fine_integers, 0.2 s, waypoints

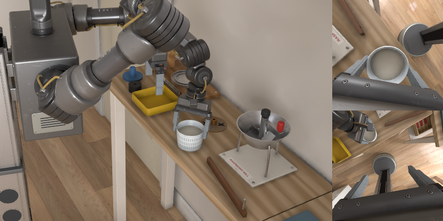R 352 -160 328, 0 0 -100, 0 -100 0, 110. L 512 -76 58, -14 -19 -97, -79 62 0, 100. Base. Camera -11 -1468 1114, 25 80 -55, 96 -27 3
35245,-15984,32836,-31396,2,-18,11000,51165,-7624,5821,12777,-26304,1543,9951,0,0,0

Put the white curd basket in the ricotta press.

35243,-15970,32828,-31399,1,-12,11000,51448,-6662,7819,12757,-26389,1477,9515,44,0,-3
